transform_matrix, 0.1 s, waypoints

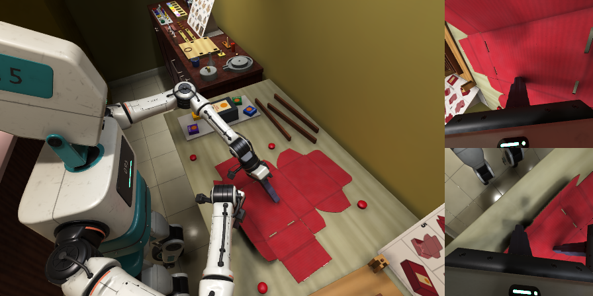R 418 -110 65, 8 14 -99, 61 78 16, 0. L 598 -24 18, 40 -46 -80, -24 79 -57, 0. Base. Camera 382 -483 874, 6 67 -74, 97 -21 -11
right matrix: -0.787 0.612 0.079 0.418 0.617 0.775 0.136 -0.110 0.022 0.156 -0.988 0.065; gripper: 0.000
left matrix: -0.887 -0.237 0.397 0.598 -0.415 0.786 -0.459 -0.024 -0.203 -0.571 -0.795 0.018; gripper: 0.000
base: 0.000 0.000 0.000

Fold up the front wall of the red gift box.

right matrix: -0.858 0.488 0.156 0.463 0.513 0.811 0.283 -0.099 0.012 0.323 -0.946 0.072
left matrix: -0.895 -0.238 0.377 0.594 -0.401 0.798 -0.449 -0.025 -0.194 -0.553 -0.810 0.005
